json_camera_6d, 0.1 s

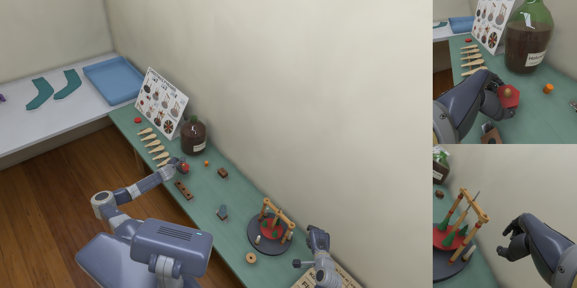R 387 381 1197, 1 14 99, 14 -98 14, 16, tips 15 25 124, 15 68 125, 7 43 74, -10 40 66, -22 39 59. L -185 132 1584, 48 38 80, 42 69 -58, 35, tips 15 -12 124, 15 -80 125, 7 -43 65, -10 -41 58, -21 -39 52. Base. Camera 1304, 6 -68 -73
{"right": {"position": [0.387, 0.381, 1.197], "rotation": [-0.990, -0.137, 0.031, 0.140, -0.980, 0.138], "gripper": 0.016, "thumb": [0.015, 0.025, 0.124], "index": [0.015, 0.068, 0.125], "middle": [0.007, 0.043, 0.074], "ring": [-0.010, 0.040, 0.066], "little": [-0.022, 0.039, 0.059]}, "left": {"position": [-0.185, 0.132, 1.584], "rotation": [0.771, -0.614, -0.170, 0.425, 0.694, -0.582], "gripper": 0.035, "thumb": [0.015, -0.012, 0.124], "index": [0.015, -0.080, 0.125], "middle": [0.007, -0.043, 0.065], "ring": [-0.010, -0.041, 0.058], "little": [-0.021, -0.039, 0.052]}, "base": [0.000, 0.000, 0.000]}

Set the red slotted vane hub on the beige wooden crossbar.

{"right": {"position": [0.387, 0.381, 1.197], "rotation": [-0.990, -0.137, 0.031, 0.140, -0.980, 0.139], "gripper": 0.015, "thumb": [0.015, 0.025, 0.124], "index": [0.015, 0.068, 0.125], "middle": [0.006, 0.043, 0.074], "ring": [-0.010, 0.040, 0.066], "little": [-0.022, 0.040, 0.059]}, "left": {"position": [-0.185, 0.130, 1.582], "rotation": [0.774, -0.609, -0.174, 0.417, 0.696, -0.585], "gripper": 0.020, "thumb": [0.016, -0.024, 0.123], "index": [0.016, -0.068, 0.124], "middle": [0.007, -0.044, 0.063], "ring": [-0.010, -0.041, 0.057], "little": [-0.021, -0.040, 0.051]}, "base": [0.000, 0.000, 0.000]}
